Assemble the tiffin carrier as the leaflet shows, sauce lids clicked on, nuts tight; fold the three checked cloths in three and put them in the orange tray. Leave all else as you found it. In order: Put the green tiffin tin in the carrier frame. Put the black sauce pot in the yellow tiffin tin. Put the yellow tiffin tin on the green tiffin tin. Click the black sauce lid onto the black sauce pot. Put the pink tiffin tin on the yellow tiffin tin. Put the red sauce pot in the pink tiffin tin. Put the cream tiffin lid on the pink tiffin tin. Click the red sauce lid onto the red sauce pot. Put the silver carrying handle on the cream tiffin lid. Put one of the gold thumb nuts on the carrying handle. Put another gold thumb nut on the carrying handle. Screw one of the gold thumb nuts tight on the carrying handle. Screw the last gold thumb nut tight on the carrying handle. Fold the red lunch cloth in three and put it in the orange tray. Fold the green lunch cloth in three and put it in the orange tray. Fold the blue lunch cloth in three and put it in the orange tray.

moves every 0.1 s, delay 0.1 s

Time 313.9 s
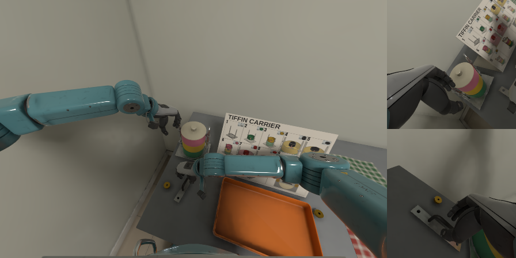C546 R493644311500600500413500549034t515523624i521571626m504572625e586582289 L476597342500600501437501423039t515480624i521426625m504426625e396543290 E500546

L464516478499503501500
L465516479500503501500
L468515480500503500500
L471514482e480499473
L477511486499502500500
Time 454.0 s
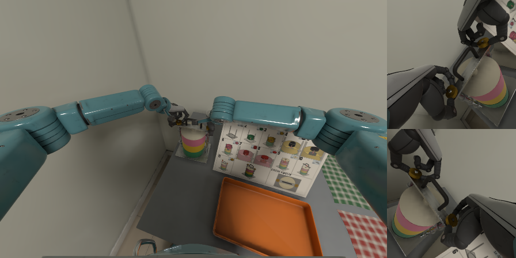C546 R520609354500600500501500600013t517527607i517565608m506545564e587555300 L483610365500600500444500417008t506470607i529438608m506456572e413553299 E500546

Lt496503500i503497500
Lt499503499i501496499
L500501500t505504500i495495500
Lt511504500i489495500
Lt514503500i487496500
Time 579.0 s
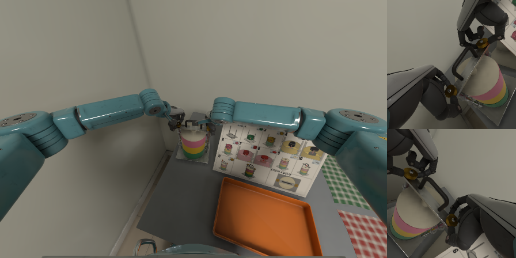C546 R520610354500600500501500600010t511530608i523565609m506545572e588555300 L482610361500600500452500412013t517472606i517434608m506455563e411555298 E500546

Rt506503497
Rt503498499i498501499
Rt502496499i500504500
Rt500497499i501504500
Rt495498499i505502500
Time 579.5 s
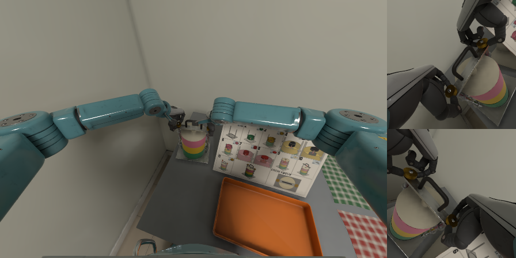C546 R520610354500600500501500600015t517526607i517567608m506545572e588555300 L482610361500600500452500412013t517472606i517434608m506455563e411555297 E500546

Rt489501500i510498500
Rt486503500i513495500
Rt489504500i509495500
Rt496505500i503495500
Rt502507500i498494499
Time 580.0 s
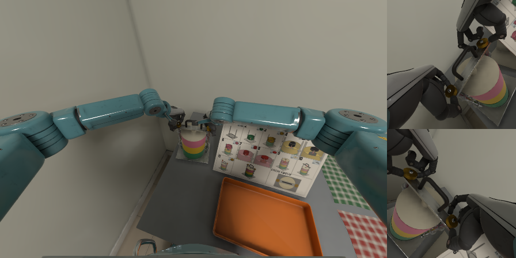C546 R520610354500600500501500600013t503527607i531565608m506545572e587555300 L482610361500600500452500412013t517472606i517434608m506455563e411555297 E500546

Rt505508499i496493498
Rt505505499
Rt505504499i497496499
Rt506503499i496497499
Rt507503498i495498498
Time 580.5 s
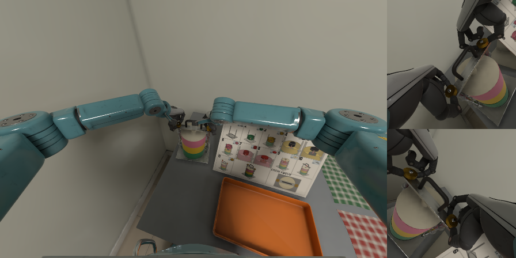C546 R520610354500600500501500600007t504531607i529561608m506545572e587555300 L482610361500600500452500412013t517472606i517434608m506455563e411555297 E500546

Rt508502498i494498498
Rt509501498i494497498
Rt509501498i494496498
Rt509502498i495495498
Rt508503498i496495498
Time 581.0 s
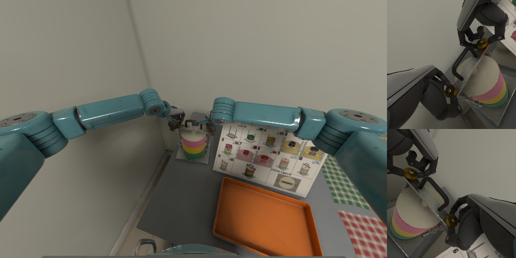C546 R520610354500600500501500600010t511530608i522565609m506545572e588555300 L482610361500600500452500412013t517472606i517434608m506455563e411555298 E500546

Rt505498499i497500499
Rt504497499i499503499
Rt503496499i500504499
Rt499498499i503503500
Rt492500499i508500500
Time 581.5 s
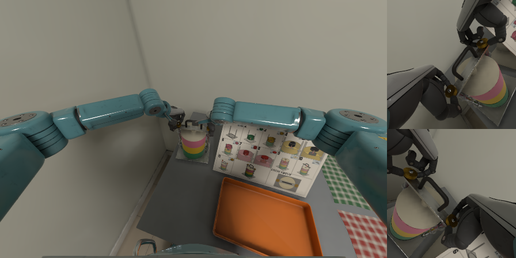C546 R520610354500600500501500600016t516525607i518568608m506545572e588555300 L482610361500600500452500412013t517472606i517434608m506455563e411555297 E500546

Rt487502500i512496500
Rt487504500i511495500
Rt493505500i506494500
Rt500506499i500494499
Rt504507499i496493498
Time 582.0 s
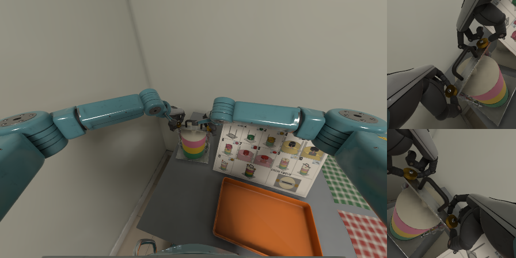C546 R520610354500600500501500600012t502528607i531565608m506545572e587555300 L482610361500600500452500412013t517472606i517434608m506455563e411555297 E500546

Rt506506499i496494498
hold
Rt506504499i497496499
Rt506503499i495497499
Rt507502498i494497498
